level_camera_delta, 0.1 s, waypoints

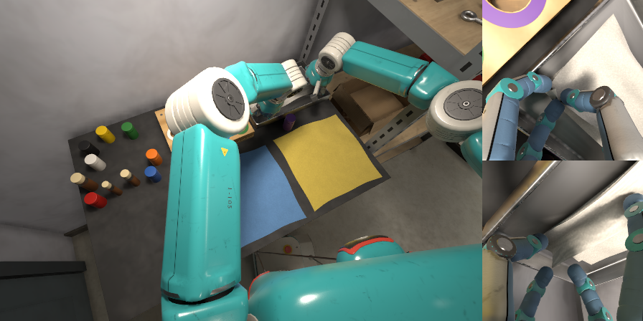R 267 601 564, 4 92 39, -48 -32 81, 31, tips 0 -28 123, 76 0 122, 0 16 121, -23 0 123. L 90 610 455, -17 94 29, -48 -34 80, 0, tips 0 7 121, 23 0 124, 0 -7 120, -76 0 122. Base. Camera 642, 3 91 40, 100 -4 0

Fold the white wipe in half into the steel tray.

R499499501501501500505t500500500i499500499m500505501r500500500 L500500500501500500510t500503499i501500501m500493504r500500500 B499500500
